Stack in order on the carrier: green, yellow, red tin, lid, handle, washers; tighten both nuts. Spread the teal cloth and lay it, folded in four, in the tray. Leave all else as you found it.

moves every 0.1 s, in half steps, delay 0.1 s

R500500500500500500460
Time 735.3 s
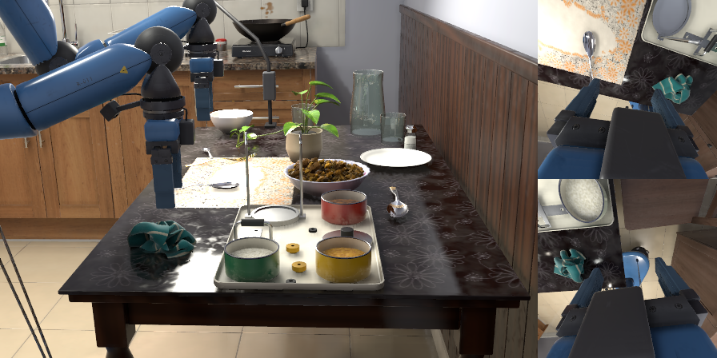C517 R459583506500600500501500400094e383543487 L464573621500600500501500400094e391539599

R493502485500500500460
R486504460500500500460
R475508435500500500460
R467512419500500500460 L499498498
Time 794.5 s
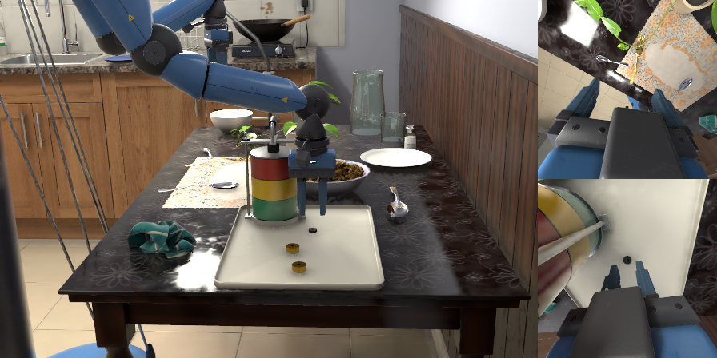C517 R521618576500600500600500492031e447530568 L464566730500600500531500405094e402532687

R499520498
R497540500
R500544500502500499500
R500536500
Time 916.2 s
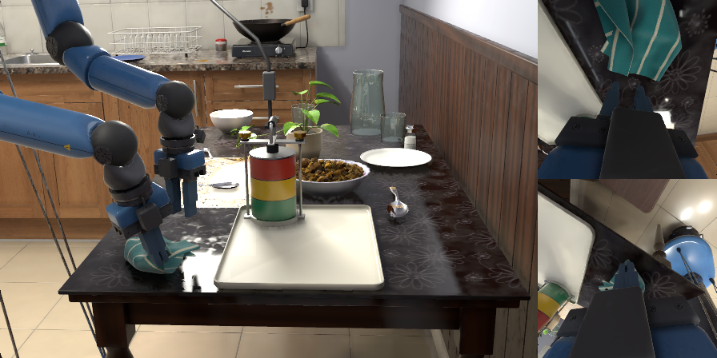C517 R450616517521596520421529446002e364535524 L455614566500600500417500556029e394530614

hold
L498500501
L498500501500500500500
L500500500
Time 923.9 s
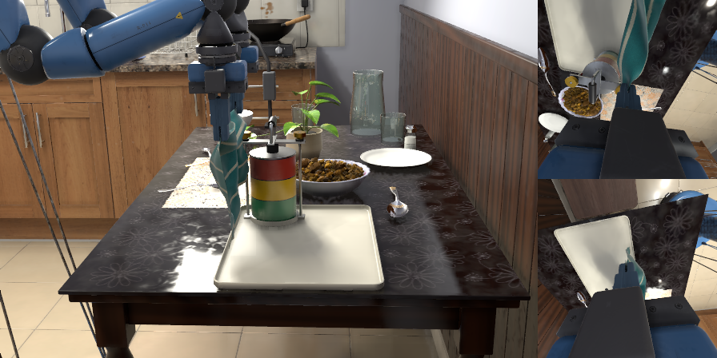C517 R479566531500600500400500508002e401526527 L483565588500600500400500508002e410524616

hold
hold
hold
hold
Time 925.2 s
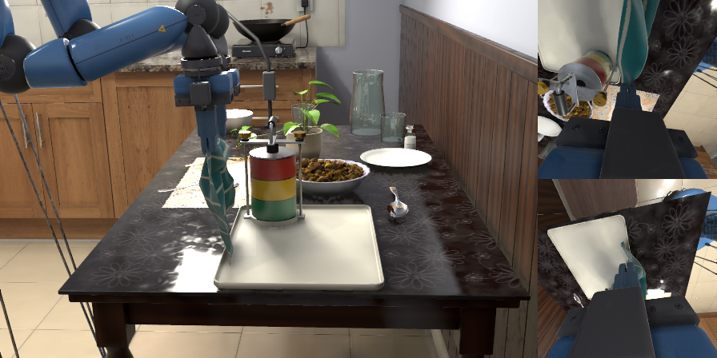C517 R472572533505600500400505508002e391530527 L472580589504600500400504507002e397530620

R437546505500500487500 L456572503499500486500
R436554504499500486500 L461554503499500483500
R436558504497500484500 L461542503499500483500
R435558506499500483500 L458540503499500483500
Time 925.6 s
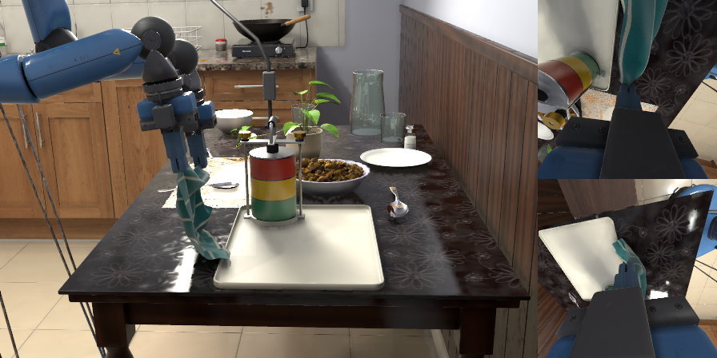C517 R458582534515599499401515508002e371535526 L462596590515599499401515507002e382534626

R435558506500500484500 L457540504498500481500
R435558506500500484500 L457538504498500481500
R437558505497500484500 L458538503499500483500
R437560505497500484500 L458540503499500483500
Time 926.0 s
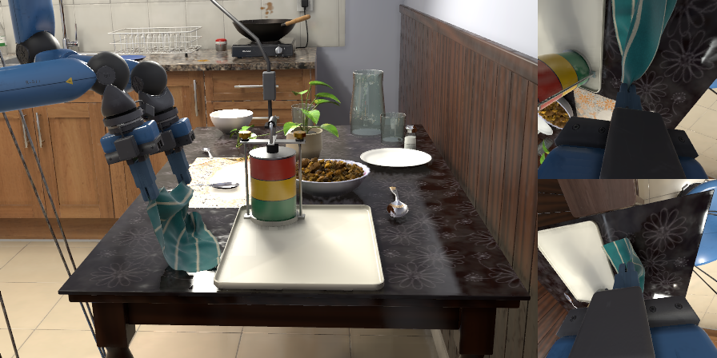C517 R444595535526596498404527507002e350534522 L453605591528596498404528507002e369535632

R437560505499500483500 L458542503496500483500
R437558505500500484500 L458540503496500483500
R435558506500500484500 L458538503499500483500
R435558506499500483500 L457538504499500483500
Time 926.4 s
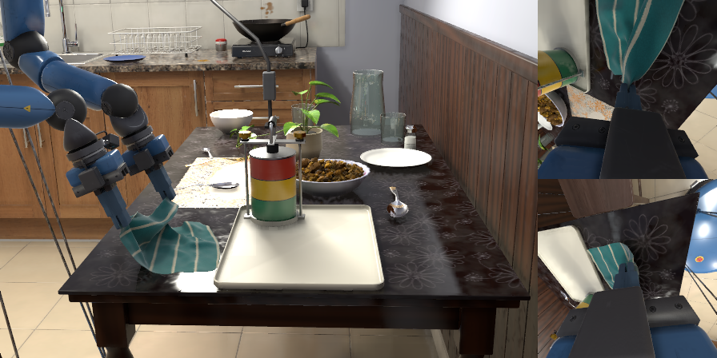C517 R430608536538593497408538507002e334531516 L444614591541591497409541506002e360535639

R437558505499500483500 L457540504499500483500
R440554505499498486500 L461538503499500483500
R451544504500498490500 L468530503497500487500
R466532502501500492500 L478520502498502491500
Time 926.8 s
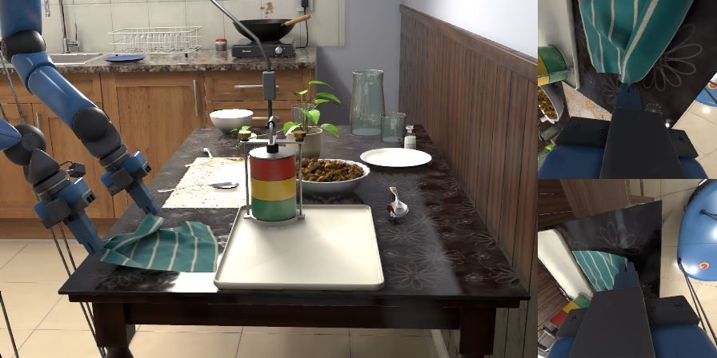C517 R416621538549587496413549506002e329527505 L435622592552585497415553506002e357533646

R480518501 L488512502
hold
hold
hold
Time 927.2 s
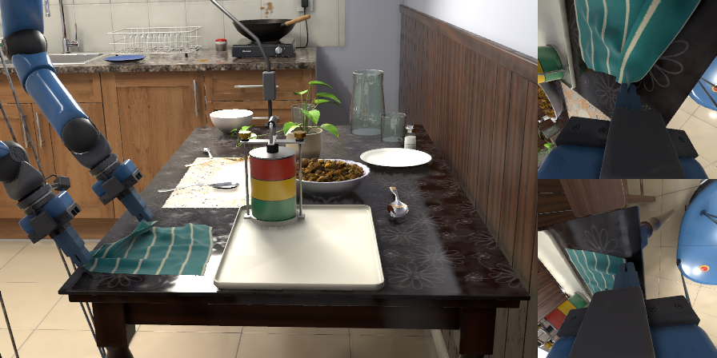C517 R411625538552585496415552506002e331526500 L432625592556583496417556506002e357533647

hold
hold
R500498500
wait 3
L500500500499500498524
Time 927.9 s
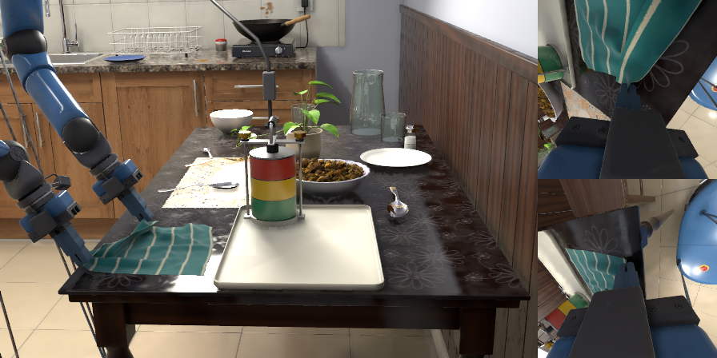C517 R411625538552585496415552506002e331526500 L432625592556583496417556506002e357533647

hold
hold
hold
hold
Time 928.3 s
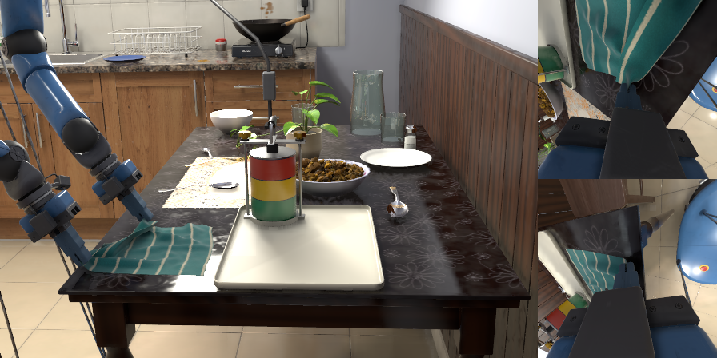C517 R411625538552585496415552506002e331526500 L432625592556583495418556506010e357533647

hold
hold
hold
L491494502502498509500
L474484503503498523500
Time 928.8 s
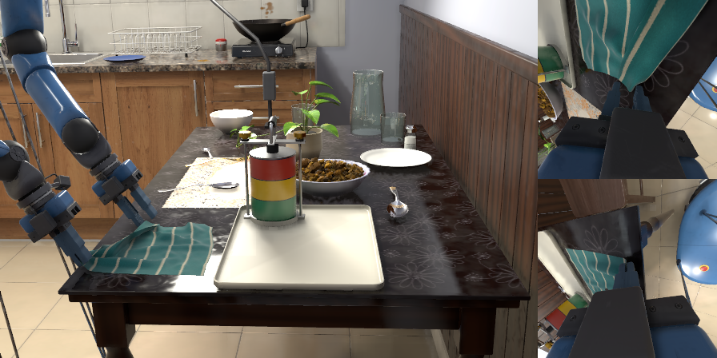C517 R411625538552585496415552506002e331526500 L432625592555583496417556506026e357533647

L467478501505502535500
L475476497505508545500
L490474490506514549500
L503474485508516548500
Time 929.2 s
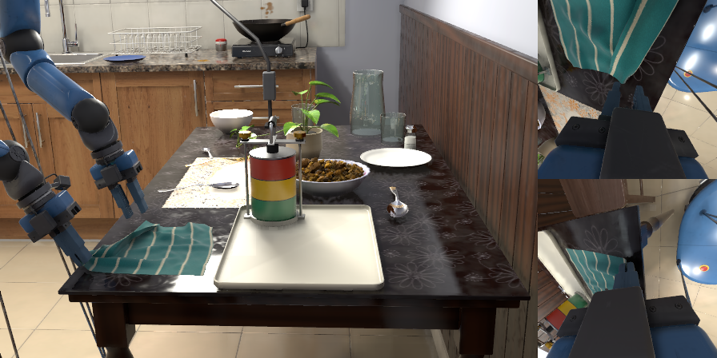C517 R411625538552585496415552506002e331526500 L426620592530595498405530510026e355533646

L508478488506516542500
L508482491504512533500
L506488495504508520500
L503494497502504509500
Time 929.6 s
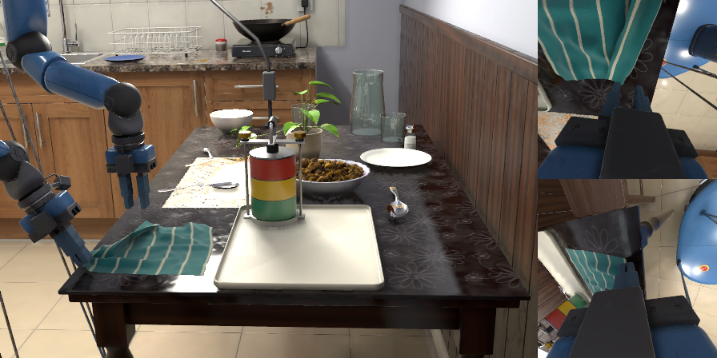C517 R411625538552585496415552506002e331526500 L427616590502600499402503521026e363535637

hold
hold
hold
L486520486500510500500
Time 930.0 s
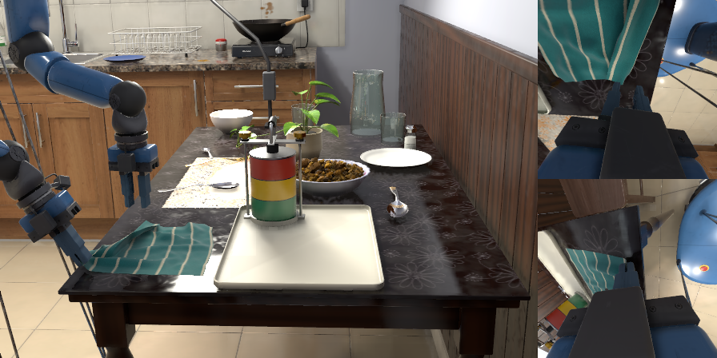C517 R411625538552585496415552506002e331526500 L427615590500600500402500522026e365535635

L471538474500520500500
L471544477502520499500
L480540482500516500500
L490536490
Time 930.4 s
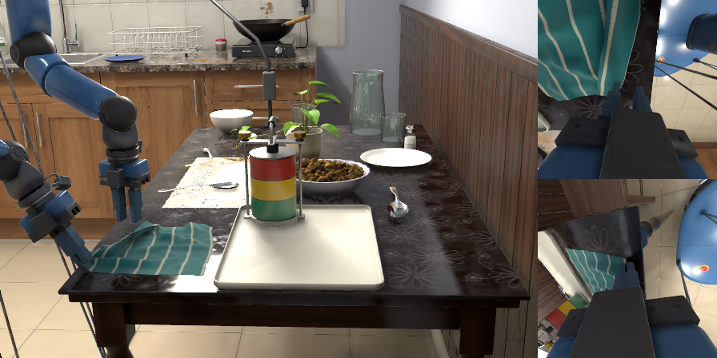C517 R411625538552585496415552506002e331526500 L422623585501600501406500534026e366535635

L497532497500502500500
L500520500
L500506500
hold
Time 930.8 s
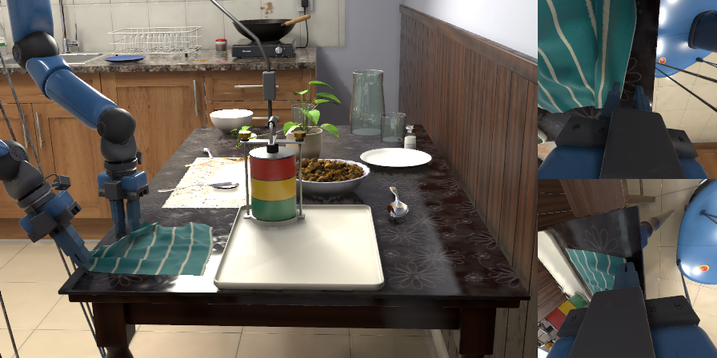C517 R411625538552585496415552506002e331526500 L422628584501600500407501536026e368535633

hold
L487504503500494503500
L477504503500488503500
L471504506501486502500
L472504507501488502500
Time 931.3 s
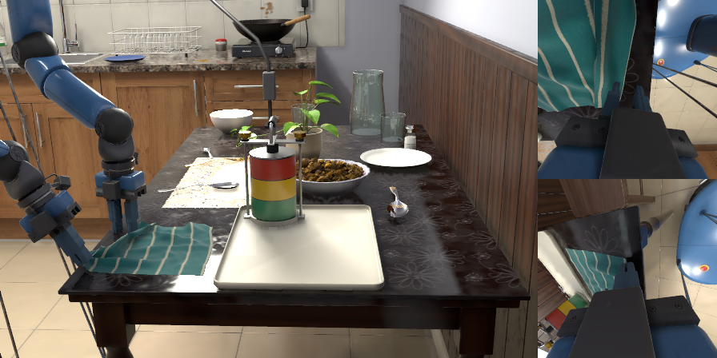C517 R411625538552585496415552506002e331526500 L420628584501600500405501532027e367535634

L481504505500492503500
hold
hold
hold
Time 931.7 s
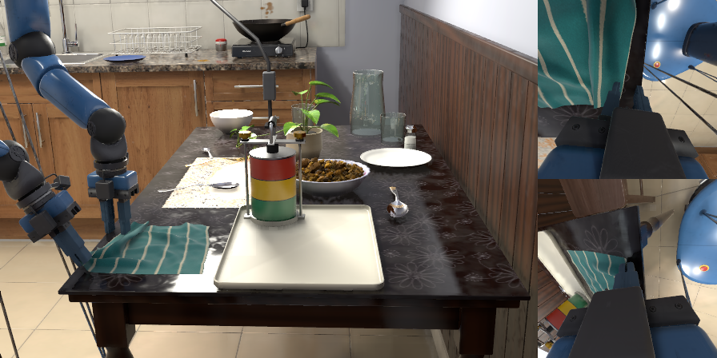C517 R411625538552585496415552506002e331526500 L416628585500600500404501526027e365535636

L500488503
L504474507501502502500
L516478513500506500500
L525492521501510502500
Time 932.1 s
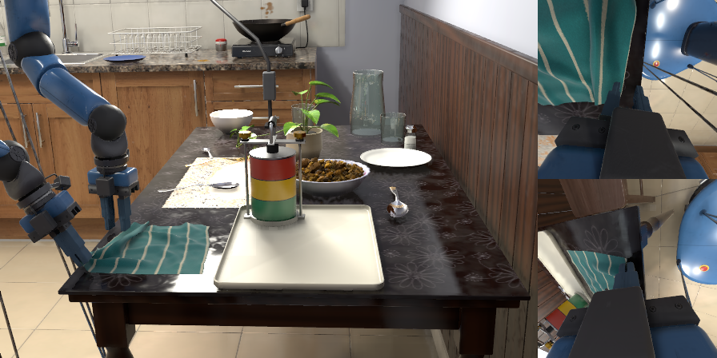C517 R411625538552585496415552506002e331526500 L417626585500600500404500527026e364535637

L524506519501508502500
L517514512500506500500
L508520504
L501522502
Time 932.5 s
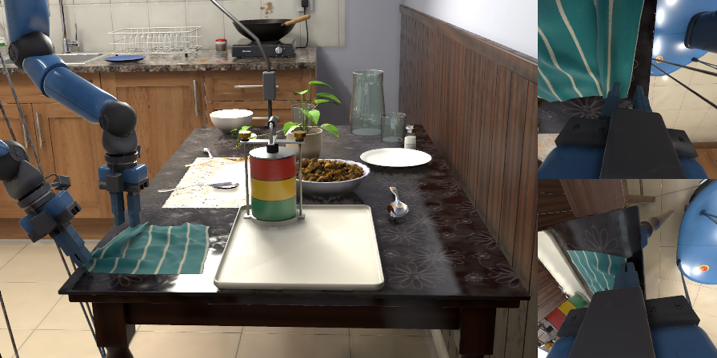C517 R411625538552585496415552506002e331526500 L421626589499600500405499533026e365535635

L498514501
hold
hold
hold
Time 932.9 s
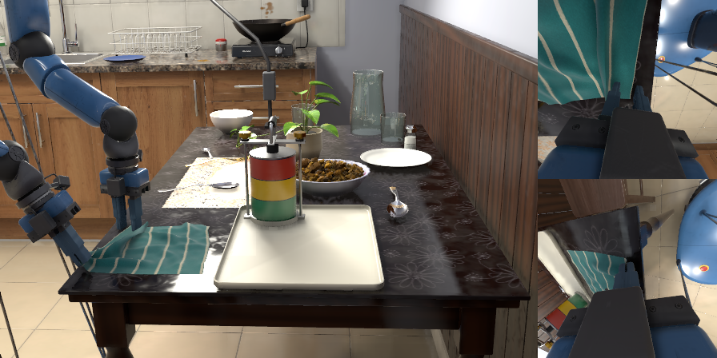C517 R411625538552585496415552506002e331526500 L422628589500600500406500533026e366535635

L497510503501500504492
hold
L497510503501500502492
hold
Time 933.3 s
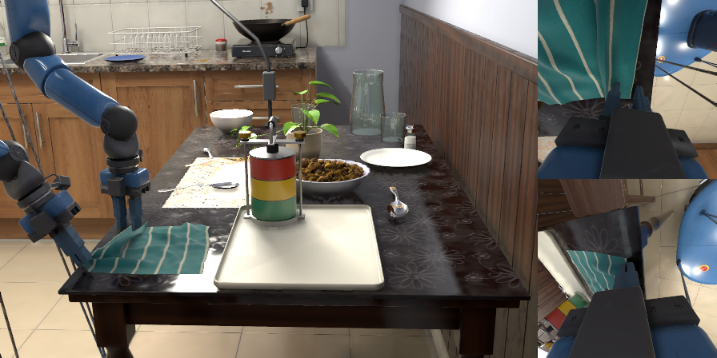C517 R411625538552585496415552506002e331526500 L422628589500600500406500533025e366535635

L495510504501500504492
hold
L493510504500500503496
hold
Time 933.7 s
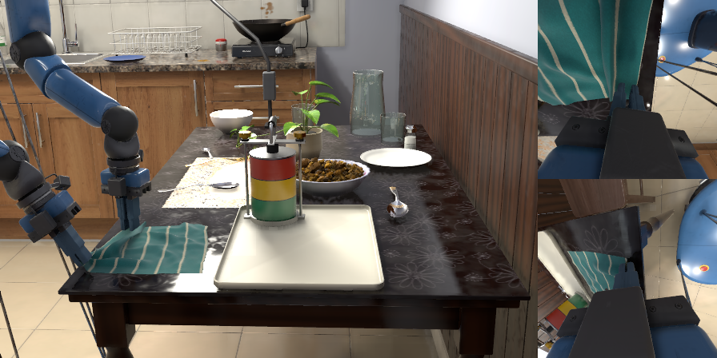C517 R411625538552585496415552506002e331526500 L422628589500600500406500533011e366535634

L493510504501500504497
hold
L494510505
hold
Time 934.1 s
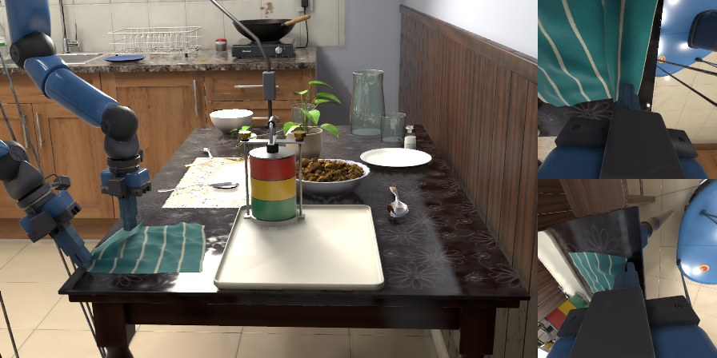C517 R411625538552585496415552506002e331526500 L422628589500600500406500533000e366535634

L493506504
L494490502
L496470498
L504452492
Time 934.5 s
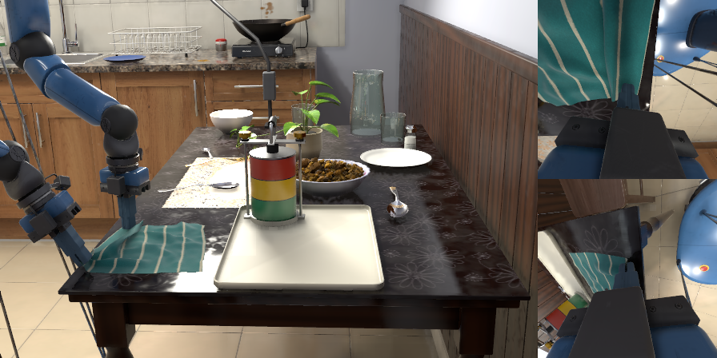C517 R411625538552585496415552506002e331526500 L422626589499600500406499533000e366535635

L505446491
L505452491
L504466492
L502482496
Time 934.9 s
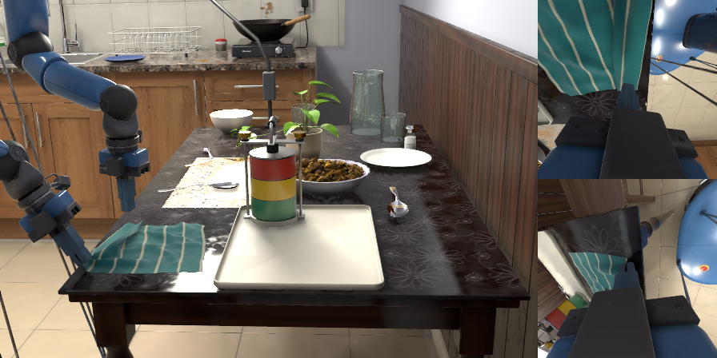C517 R411625538552585496415552506002e331526500 L423616587499600500406499533000e364535636

L502494499
hold
hold
R500500500500500500528 L500500500500500500530
hold
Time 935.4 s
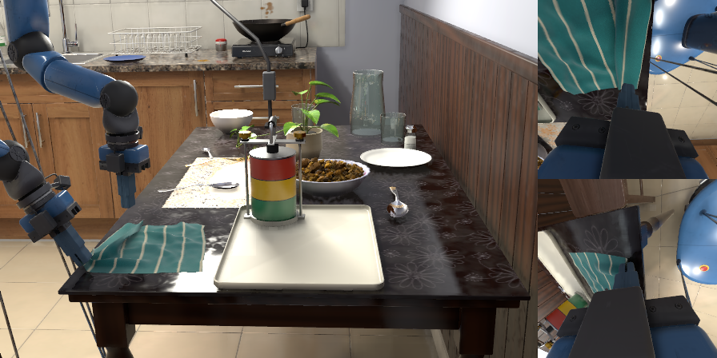C517 R411625538552585496415552506002e331526500 L423614587499600500406499533000e364535636

hold
hold
hold
hold
